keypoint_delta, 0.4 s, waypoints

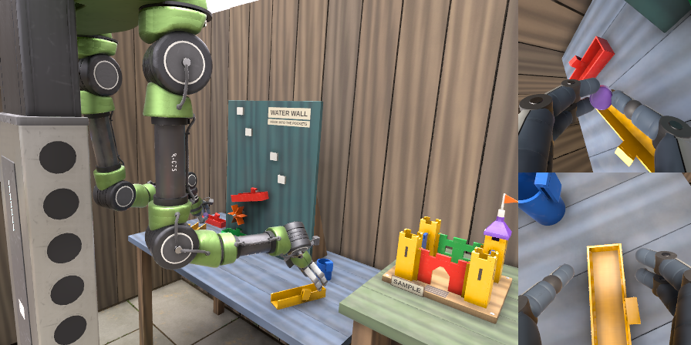R 195 526 981, 51 82 26, 45 0 -89, 63, tips 0 -41 146, 12 39 146, -12 40 147. L -231 488 1477, 28 60 75, 9 76 -64, 12, tips 0 14 144, 12 -14 146, -12 -17 146. Base. Camera 588, 1 18 98, 100 -4 0

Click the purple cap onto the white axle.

R500500500498500505502500497t500500500i500500500m500501500 L512500446541463508563477479t500481491i500518492m500519491 B500500500
